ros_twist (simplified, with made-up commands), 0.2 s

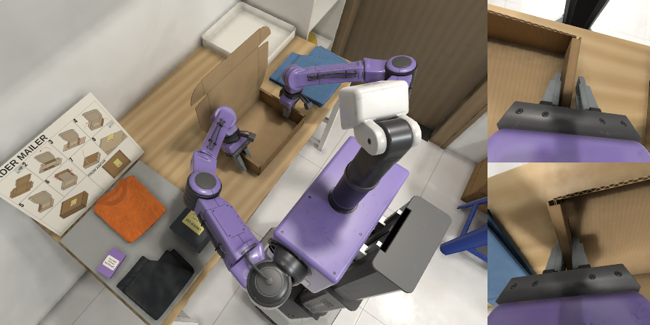R 422 -372 794, 1 0 -100, 0 100 0, 17. L 405 -77 790, -54 8 -84, -2 99 10, 31. Base. Camera 50 340 1867, 30 -34 -89, -77 -64 -1

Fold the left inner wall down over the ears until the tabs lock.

right_twist: {linear: {x: 0.006, y: 0.002, z: 0.018}, angular: {x: 0.00, y: 0.00, z: 0.00}}
right_gripper: {position: 0.000}
left_twist: {linear: {x: 0.005, y: -0.014, z: 0.027}, angular: {x: -0.04, y: -0.14, z: -0.01}}
left_gripper: {position: 0.030}
cmd_vel: {linear: {x: 0.000, y: 0.000}, angular: {z: 0.00}}
